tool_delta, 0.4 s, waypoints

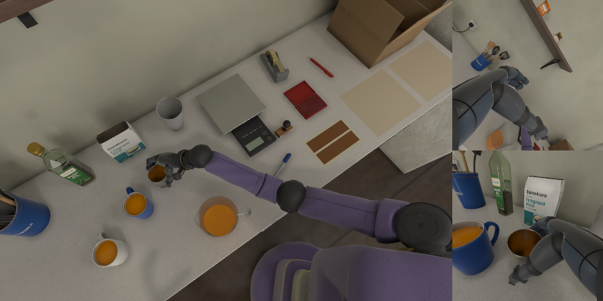R -232 881 254, -41 80 -43, -74 -1 68, 76, tips 17 -5 106, 26 86 106, 7 86 106. L -101 487 -219, 42 -11 90, 90 -9 -43, 83, tips 17 11 104, 26 -92 107, 7 -92 107. Camera 949, -1 93 36, 100 1 0

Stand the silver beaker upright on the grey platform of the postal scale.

R500500500500500500472t500518500i500483500m500486500 L500500500
